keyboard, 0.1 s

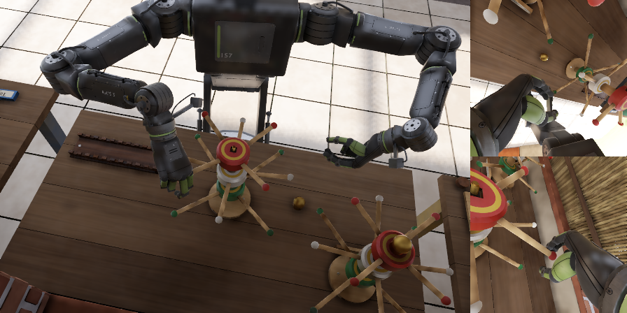R -108 779 394, -18 97 -14, 57 -1 -82, 30, tips 15 24 125, 23 69 126, 7 69 125, -10 40 66, -21 38 59. L 302 797 527, -86 21 46, -9 -96 27, 30, tips 15 -24 125, 23 -69 125, 6 -69 125, -10 -40 66, -22 -39 59. Base. Camera 1073, 4 85 52, 100 -5 0

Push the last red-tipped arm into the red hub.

R> a8 f10 s9 x1 little 0 1 1
